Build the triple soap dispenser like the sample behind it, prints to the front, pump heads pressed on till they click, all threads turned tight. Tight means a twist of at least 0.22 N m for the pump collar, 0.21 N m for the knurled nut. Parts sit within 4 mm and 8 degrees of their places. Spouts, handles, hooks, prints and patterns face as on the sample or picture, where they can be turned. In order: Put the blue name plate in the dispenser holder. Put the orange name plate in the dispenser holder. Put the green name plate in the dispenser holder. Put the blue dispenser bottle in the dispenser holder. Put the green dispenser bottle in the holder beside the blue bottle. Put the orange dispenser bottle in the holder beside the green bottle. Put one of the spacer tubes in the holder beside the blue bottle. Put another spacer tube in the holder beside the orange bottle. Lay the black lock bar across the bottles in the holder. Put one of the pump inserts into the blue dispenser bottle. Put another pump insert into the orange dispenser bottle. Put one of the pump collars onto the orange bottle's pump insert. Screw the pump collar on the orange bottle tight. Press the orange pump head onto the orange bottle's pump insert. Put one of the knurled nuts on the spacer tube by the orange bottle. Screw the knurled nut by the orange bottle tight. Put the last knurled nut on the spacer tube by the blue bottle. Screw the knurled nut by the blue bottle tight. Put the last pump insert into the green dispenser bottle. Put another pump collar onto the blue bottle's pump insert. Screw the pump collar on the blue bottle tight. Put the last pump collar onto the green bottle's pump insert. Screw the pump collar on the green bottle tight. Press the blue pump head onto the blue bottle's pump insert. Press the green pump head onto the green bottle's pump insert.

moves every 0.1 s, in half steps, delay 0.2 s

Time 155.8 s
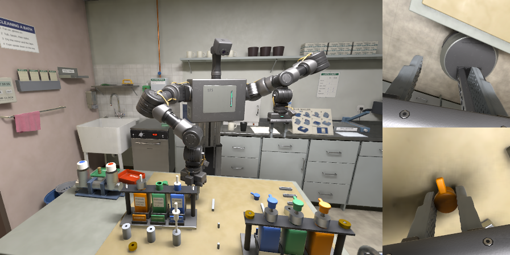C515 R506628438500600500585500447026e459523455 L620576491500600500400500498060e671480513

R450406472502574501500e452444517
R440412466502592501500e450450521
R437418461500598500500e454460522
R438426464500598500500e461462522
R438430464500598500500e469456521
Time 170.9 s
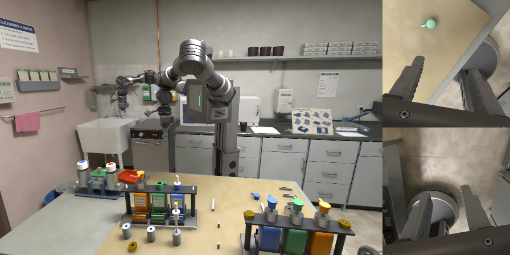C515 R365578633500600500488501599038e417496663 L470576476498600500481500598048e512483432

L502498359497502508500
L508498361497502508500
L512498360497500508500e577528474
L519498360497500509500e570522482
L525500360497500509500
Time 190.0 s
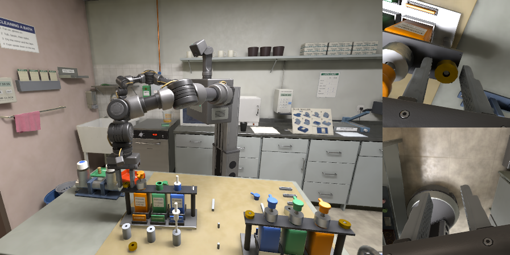C515 R365578633500600500488500599038e416496663 L441601413500600500402500481037e497515432

L500502500500394500500e501502498
L500500500500396500500e500494500
L500498500500396500500e500494500
L502500501500396500500e500498500
L500500500500394500500
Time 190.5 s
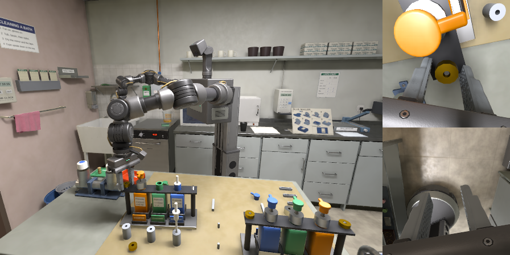C515 R365578633500600500488500599038e416496663 L441601413500600500462500407037e497514432

L500500500500396500500e501504498
L502500501500396500500e503498497
L500498500500396500500e503494497
L500498500502394501500
L500500500500410500500
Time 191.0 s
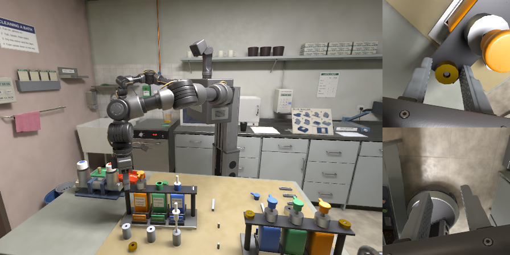C515 R365578633500600500488500599038e416496663 L441602413500600500556500417037e497515432

L500502500500438500500
L500500500500466500500
L502500501500486500500
hold
hold
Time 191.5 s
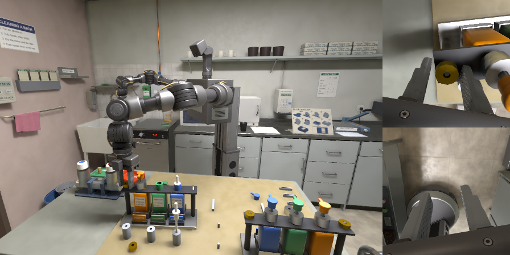C515 R365578633500600500488500599038e416496663 L441602413500600500594500465037e497517432

L500498500500502500463
hold
hold
hold
L500500500500508500500
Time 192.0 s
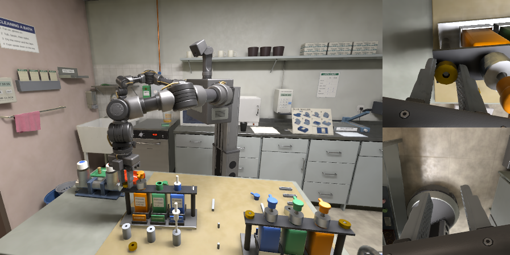C515 R365578633500600500488500599038e416496663 L442601413500600500594500465027e497517432

L500502500500522500500
L500502500500550500500
L500502500500582500500e500486500
L498502499500600500500
L498502499500606500500
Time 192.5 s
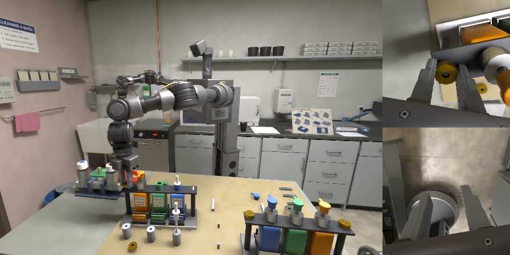C515 R365578633500600500488500599038e416496663 L442601413500600500580500440026e497516432

L498502499500608500500e499476504
L498502499500608500500
L497502501500608500500
L497502501500608500500e500498500
L499502502500608500500
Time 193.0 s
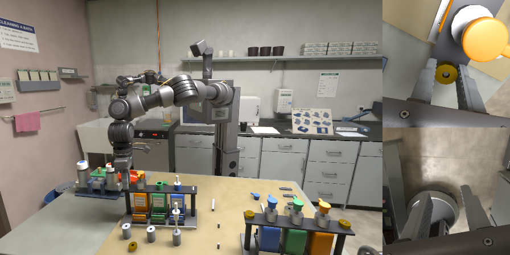C515 R365578633500600500488500599038e416496663 L442602413500600500493500400026e496510433

L499502502500608500500e503506497
L499502504500610500500
L499502504500608500500e497502501
L499502504500608500500e497504501
L499502504500608500500
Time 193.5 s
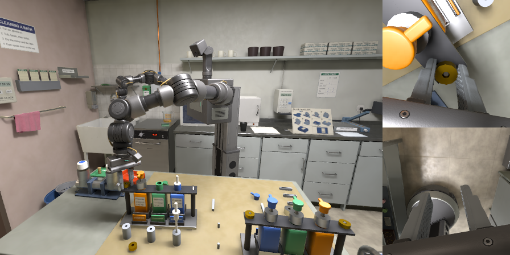C515 R365578633500600500488500599038e416496663 L442602413500600500411500455026e496510433

L501502504500608500500e500500500
L501502504500608500500e501508498
L501502504501606498500
L501500504500606500500e497504501
L503500503500610500500
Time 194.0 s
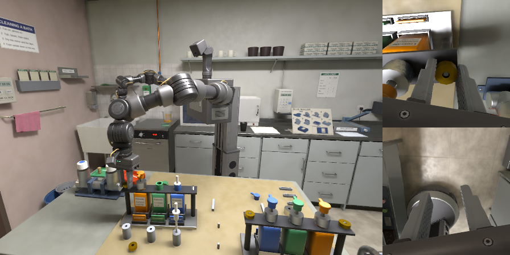C515 R365578633500600500488500599038e416496663 L441602413500600500414500552026e496510433

L503500503500608500500e500502500
L503500503500608500500
L503500503500608500500e497504501
L503500503498608499500e501508498
L502500501500608500500e501506498
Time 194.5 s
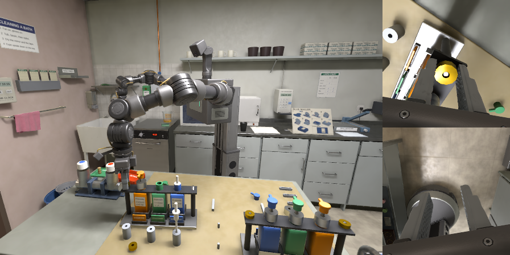C515 R365578633500600500488500599038e417496663 L441602413500600500500500600026e496510433

L502500501500606500500
L502500501498606499500e499492502
L502500501500608500500
L502500501500608500500
L503500499500582500500
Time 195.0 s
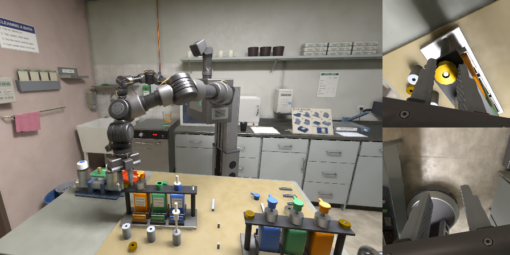C515 R365578633500600500488500599038e416496663 L441602413500600500585500552026e496509433

L501500498500540500500
hold
hold
hold
hold
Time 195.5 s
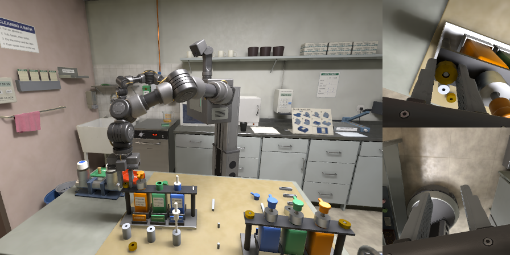C515 R365578633500600500488500599038e416496663 L441602413500600500600500506026e495507434

L501500498500500500511
hold
hold
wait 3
L499500502500474500500
L499500502500432500500
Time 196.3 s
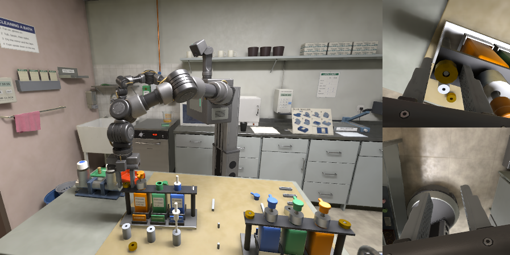C515 R365578633500600500488500599038e416496663 L441602413500600500600500506037e495507434

L500500500500402500500
L503500499500392500500
L502500501500392500500
L500500500500394500500
L500500500500394500500
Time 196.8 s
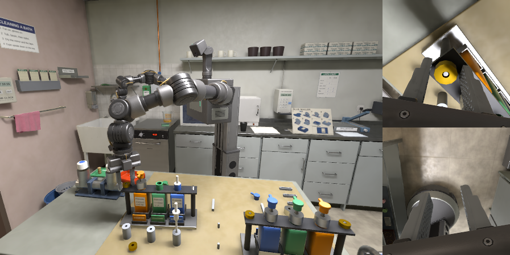C515 R365578633500600500488500599038e416496663 L441602413500600500576500565037e496511433

L500500500500392500500
L500500500500392500500e500504500
L500500500500392500500
L499498502500392500500e500500500
L502500501500392500500e500496500
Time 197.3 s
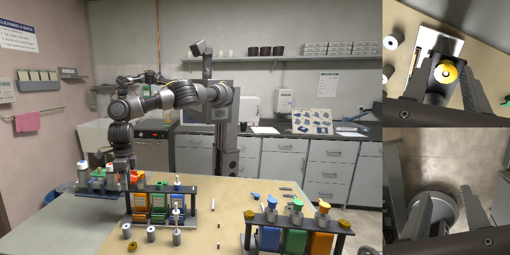C515 R365578633500600500488500599038e417496663 L441602413500600500474500597037e497515432

L500498500500392500500
L500500500500394500500e500500500
L500502500500392500500
L500498500500392500500e500500500
L500498500500392500500e497492503
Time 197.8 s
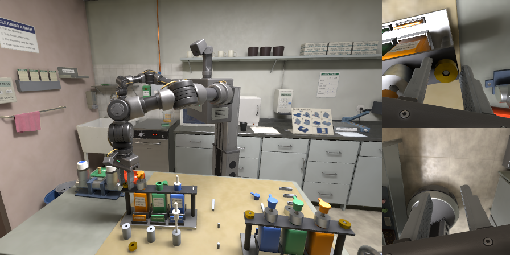C515 R365578633500600500488500599038e416496663 L441602413500600500404500529037e497515432

L500500500500392500500
L501500503500392500500e500502500
L502500501500392500500e499494502
L500500500500390500500
L500500500500392500500e501502498
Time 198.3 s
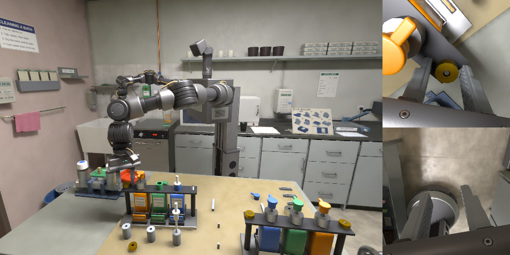C515 R365578633500600500488500599038e416496663 L441602413500600500426500433037e497515432

L500500500500392500500e501498498
L500498500500394500500e501500498
L500500500502392501500e500498500
L500500500500392500500
L500498500500392500500e500500500
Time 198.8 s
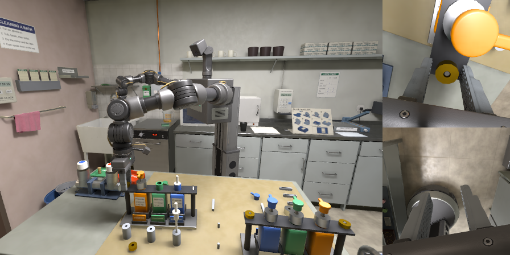C515 R365578633500600500488500599038e416496663 L441602413500600500518500402037e497515432

L502500501500392500500
L502500501500408500500
L500502500500438500500
L500500500500464500500
hold
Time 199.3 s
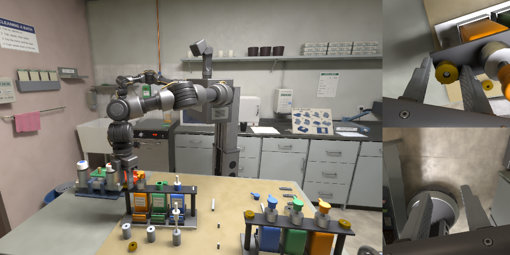C515 R365578633500600500488500599038e416496663 L441602413500600500590500456037e497517432

hold
hold
L500500500500500500463
hold
hold
L500500500
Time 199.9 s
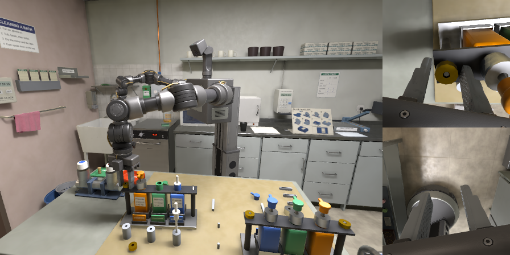C515 R365578633500600500488500599038e416496663 L441602413500600500594500465032e496518432

hold
hold
L500500500500510500500
L500502500500524500500e501492498
L500502500500550500500
L500502500500582500500
